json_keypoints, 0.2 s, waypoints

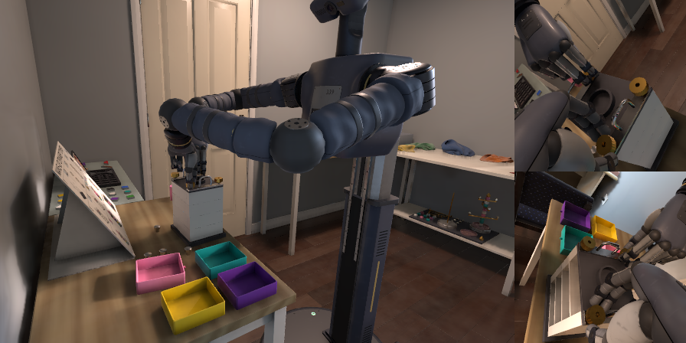R 427 -220 193, 0 0 -100, 31 95 0, 21, tips 13 29 124, 24 65 125, 6 65 125, -9 40 60, -21 40 54. L 493 -88 193, 0 0 -100, 31 95 0, 21, tips 17 -28 124, 23 -64 125, 6 -64 125, -10 -40 61, -21 -40 54. Base. Camera 649 680 437, -41 -87 -26, -91 42 3
{"right": {"points": [427.9, -220.0, 313.4, 421.0, -239.6, 193.5, 433.8, -200.8, 193.3], "thumb": [13.3, 29.3, 123.9], "index": [23.7, 65.3, 125.0], "middle": [6.4, 64.9, 125.1], "ring": [-9.4, 40.3, 60.0], "little": [-21.3, 39.6, 54.1]}, "left": {"points": [493.0, -88.2, 312.9, 499.3, -68.2, 192.9, 486.4, -107.5, 192.8], "thumb": [17.2, -27.6, 124.2], "index": [23.0, -63.9, 124.9], "middle": [6.1, -64.0, 124.5], "ring": [-9.6, -40.1, 60.5], "little": [-21.4, -39.9, 54.1]}, "base": [0.0, 0.0, 0.000]}

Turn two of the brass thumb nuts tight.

{"right": {"points": [428.7, -218.8, 313.2, 429.8, -241.4, 193.3, 426.9, -196.9, 193.2], "thumb": [13.1, 27.6, 124.1], "index": [23.7, 67.1, 125.1], "middle": [6.4, 67.0, 125.2], "ring": [-9.5, 40.2, 60.5], "little": [-21.2, 39.6, 54.2]}, "left": {"points": [492.8, -86.4, 312.7, 491.0, -63.9, 192.8, 494.0, -108.1, 192.6], "thumb": [16.6, -27.8, 124.0], "index": [23.5, -66.5, 124.7], "middle": [6.1, -66.5, 124.4], "ring": [-9.7, -40.0, 61.0], "little": [-21.3, -39.9, 54.4]}}
